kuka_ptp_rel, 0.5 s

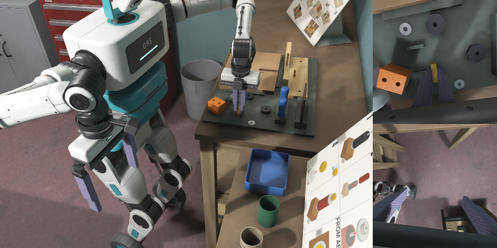R joints -4 105 26 105 -69 106 -158, 346 -448 1101, 0 0 -100, 0 -100 0, 128. L joints 98 43 -106 115 91 -78 -9, 400 165 884, -1 0 -100, 98 18 -1, 12. Torso joints 353. Base. Camera 775 -795 1707, -41 64 -65, 87 48 -7

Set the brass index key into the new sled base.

R: PTP_REL {A1 0.10, A2 -0.26, A3 -0.10, A4 0.16, A5 -0.20, A6 0.02, A7 0.05}
L: PTP_REL {A1 5.00, A2 12.99, A3 0.53, A4 3.73, A5 3.53, A6 -4.38, A7 -31.51}
L: GRIP(0.0)
SET_torso({t1 1.2})
